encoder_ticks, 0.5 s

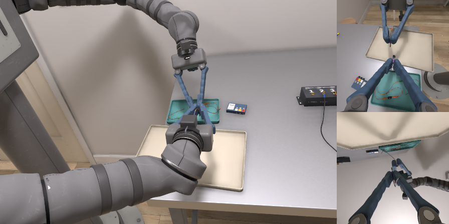R joints 70 38 -96 71 -21 53 57, 622 -43 117, 11 97 -23, -99 11 -1, 1. L joints 77 34 -94 82 -80 50 -78, 611 26 84, 10 -69 -72, -98 4 -18, 3. Camera 663 -581 548, -18 77 -61, 98 10 -15
2842,2475,959,2856,1805,2653,2700,1,2919,2440,984,2983,1138,2620,1164,3

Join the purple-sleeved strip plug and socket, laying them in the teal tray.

2865,2483,916,2882,1896,2581,2945,0,2935,2474,945,3076,1053,2521,1436,0
